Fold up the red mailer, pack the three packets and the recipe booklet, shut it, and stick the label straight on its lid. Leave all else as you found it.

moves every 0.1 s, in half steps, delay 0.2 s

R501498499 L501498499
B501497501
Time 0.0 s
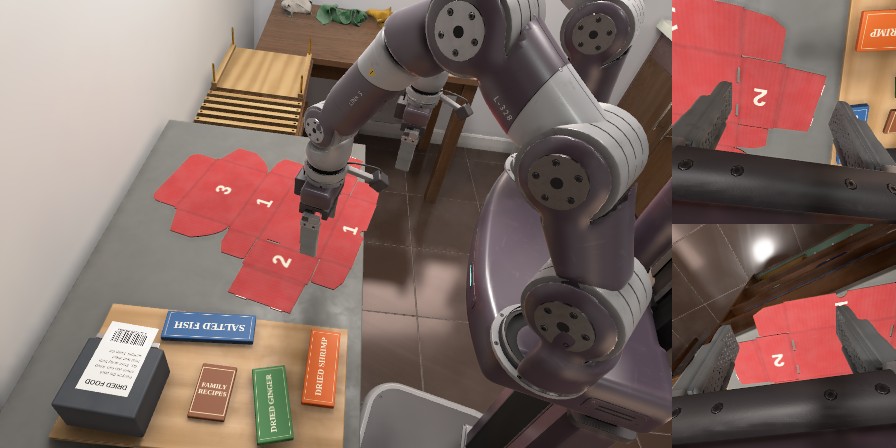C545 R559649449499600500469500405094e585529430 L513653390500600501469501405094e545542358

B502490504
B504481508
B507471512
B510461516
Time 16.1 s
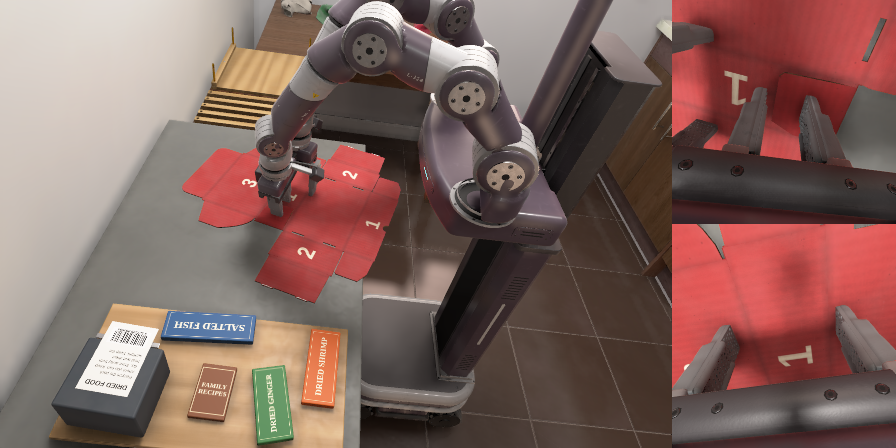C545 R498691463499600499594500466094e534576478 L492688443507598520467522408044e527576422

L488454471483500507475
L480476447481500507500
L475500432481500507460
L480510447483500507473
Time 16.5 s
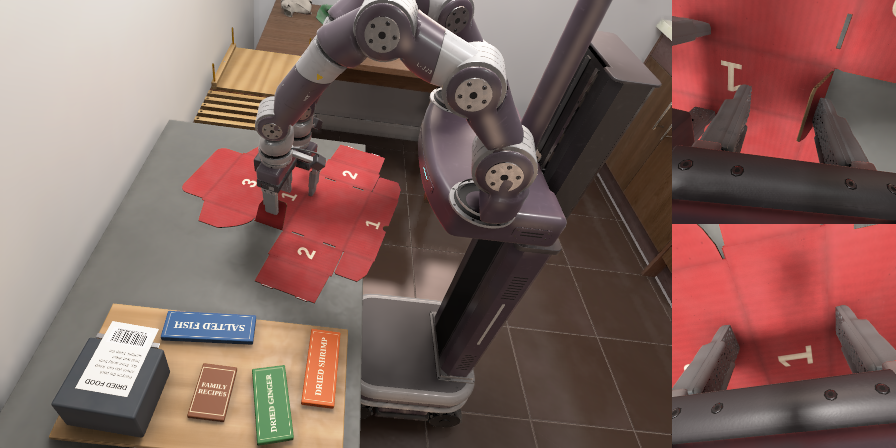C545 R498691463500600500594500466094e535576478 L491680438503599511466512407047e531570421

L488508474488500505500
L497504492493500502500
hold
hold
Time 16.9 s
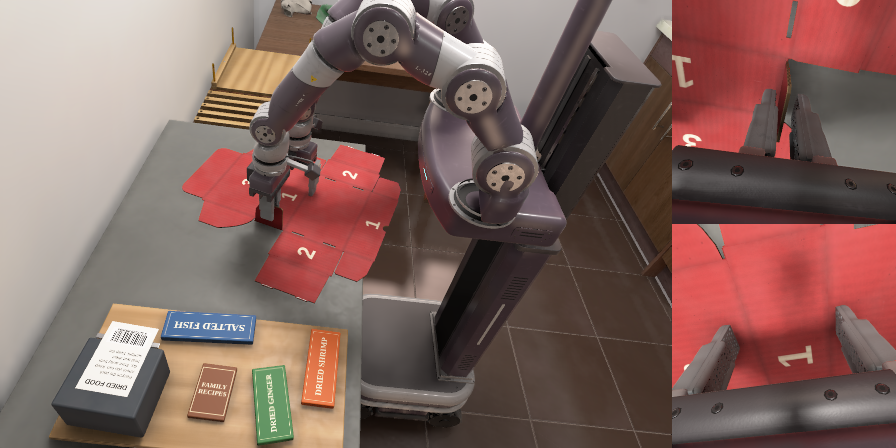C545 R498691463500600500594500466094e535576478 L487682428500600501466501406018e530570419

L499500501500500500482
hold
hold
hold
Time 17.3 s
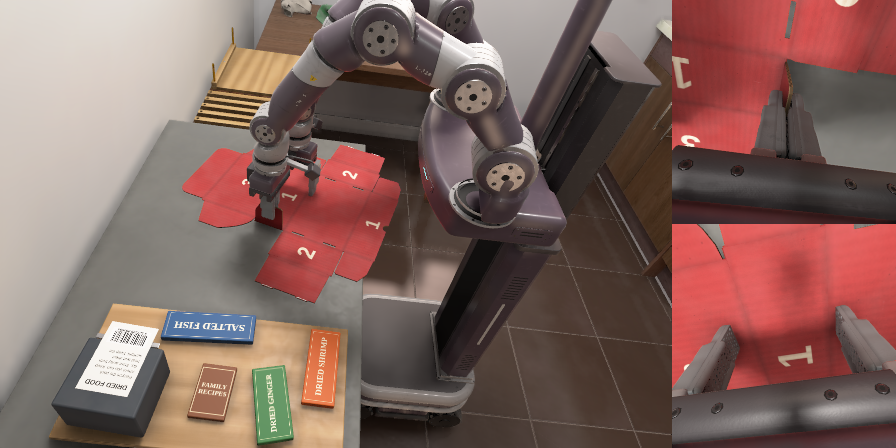C545 R498691463500600500594500466094e535576478 L487682428500600500466500406006e530570419

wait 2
R501504501 L500498500
R504494501 L507498498500498500500
R523490504500490500500 L534498501500490500500
R547492510500480500500 L570498506499482499500
R559496512500478500500 L590498507499480499500
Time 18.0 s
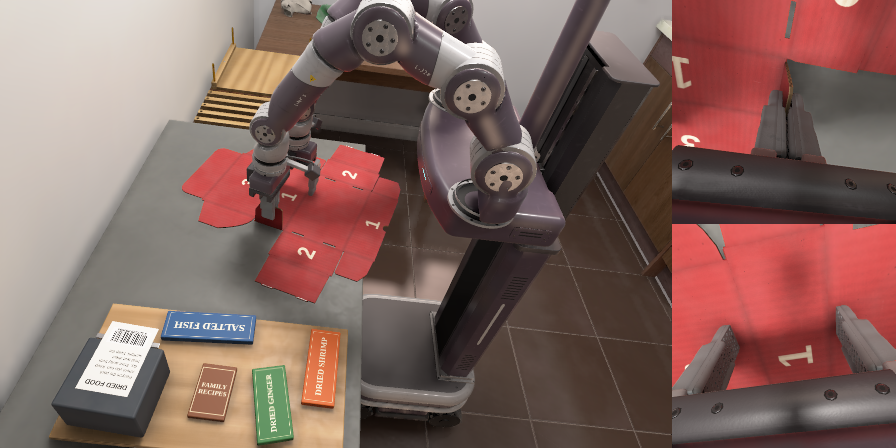C545 R499691463500600500594500467094e535576478 L488682428500600501468501405006e531570419

R559498515500478500500 L591498509500480500500
R557498514500478500500 L586500509500478500500
R554500511500478500500 L580500509500478497500
R545500510501482499500 L567498509500484497500
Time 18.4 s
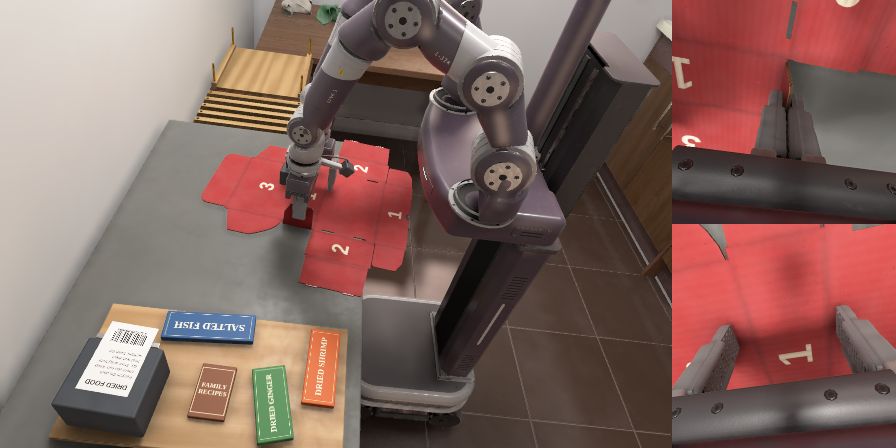C545 R511690466499600500599501483094e539571478 L506682430499600500483500401006e538564421

R533500508501488499500 L551498505500490500500
R520506504 L529500504500494500500
R510512504 L510500501501498499519
R503512503 L501498501
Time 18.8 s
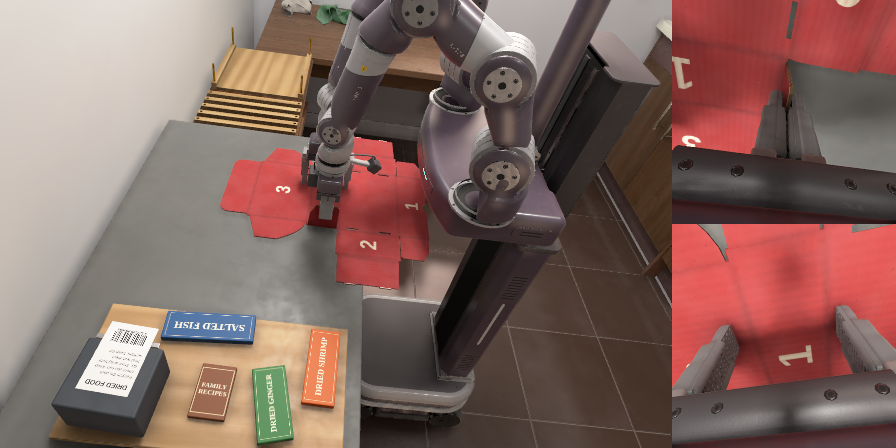C545 R519691468500600500600500494094e543568478 L519682431499600500495500400006e544560423

R500512503 L494492500500500500519
R500516503500500500500 L465474504
R500518503 L434460508500506500517
L415470518500534497500
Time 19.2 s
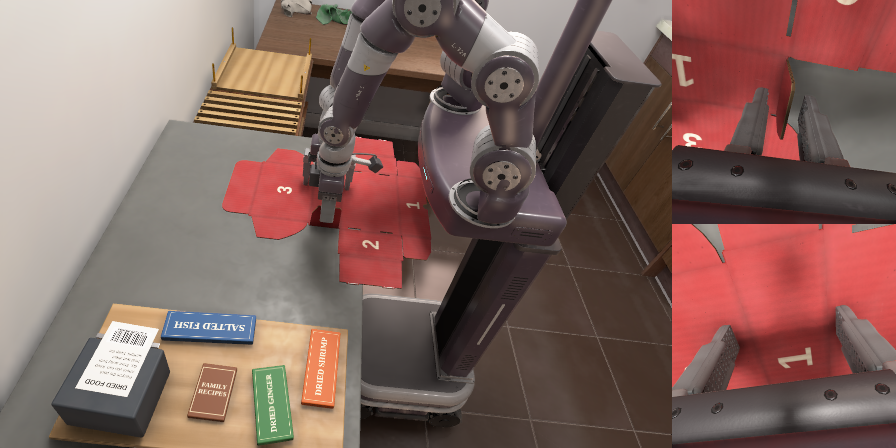C545 R519691468499600500600501495094e542569478 L518680431500600500495500400031e545559423

L408492528500566497516
L410512535501580499500
L412524539503584500517
L413528541503584500500
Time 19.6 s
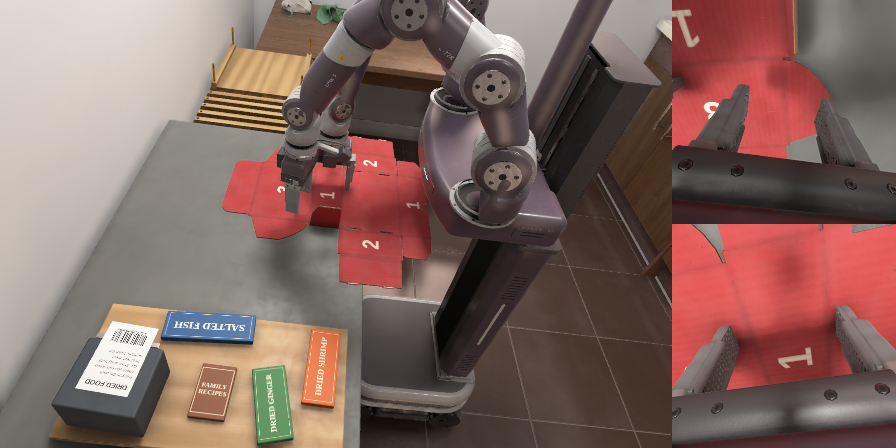C545 R519691468499600500600501495094e542569478 L500676436502600500463501407064e540561423

L413528541503584500513
L413528541503584500500
L416528541503584500500
L431524533503584500500
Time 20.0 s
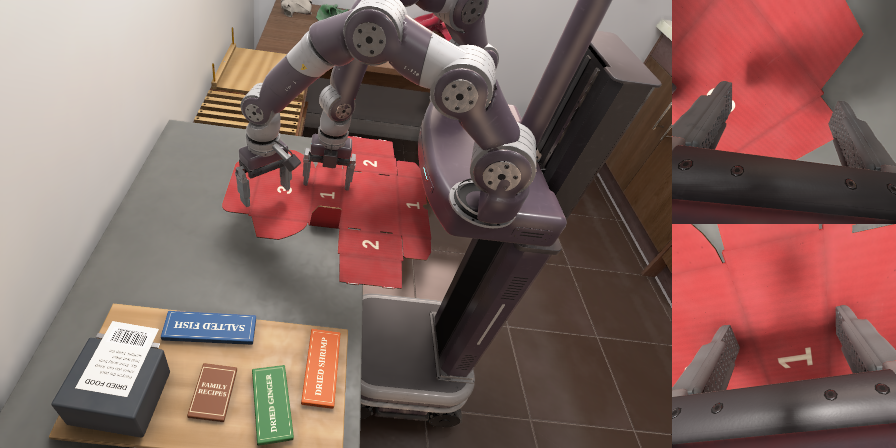C545 R519691468499600500600501495094e542569478 L481682444504600501416503447094e529575428

L452518524503578500500
L475510513501550501500
hold
L499500501
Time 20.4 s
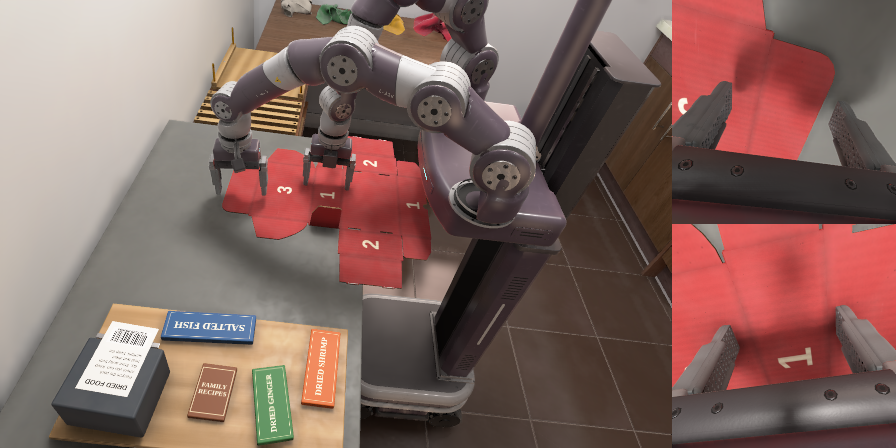C545 R519691468499600500600501495094e542569478 L468686450505600500400505502094e521590431

hold
hold
L501508499
L504514498
L504518498
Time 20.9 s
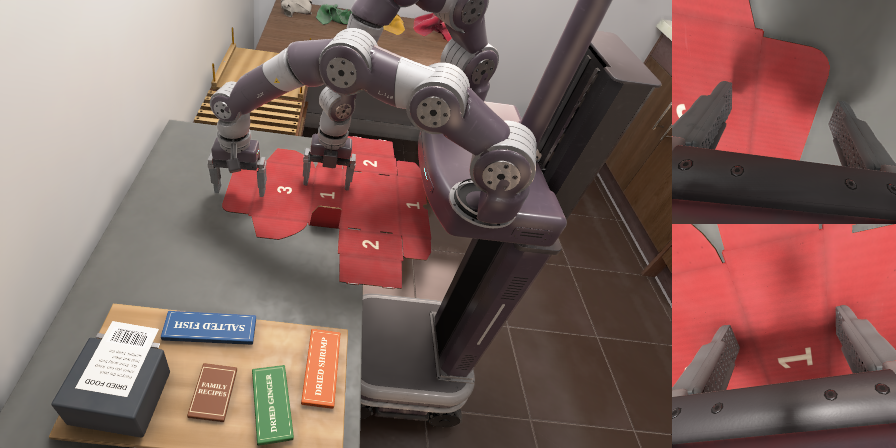C545 R519691468499600500600500495094e542569478 L468686450504600500400504505094e520591432

L503516500
L501516501
L501514501
L507510501
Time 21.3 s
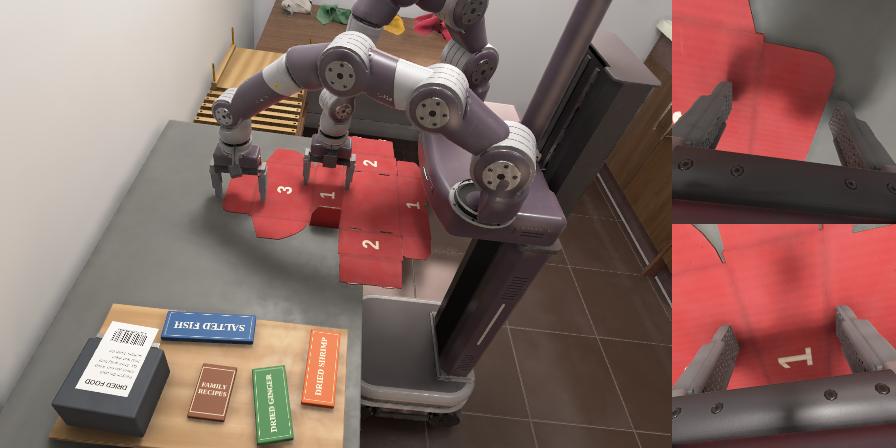C545 R519691468499600500600500495094e542569478 L469690450504600500400504505094e520593432

L513504501
L517504499
L517504499
hold
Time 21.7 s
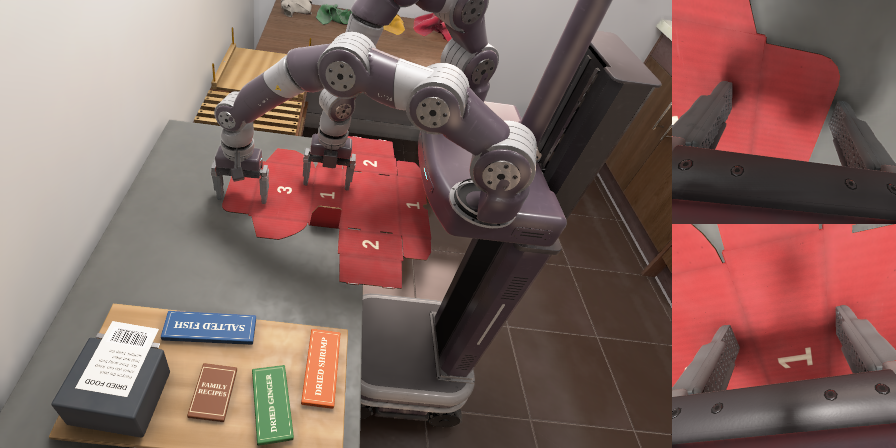C545 R519691468500600500600500495094e542569478 L470691450503600500400503505094e520593432

hold
L511494499
L511486499
L514478499
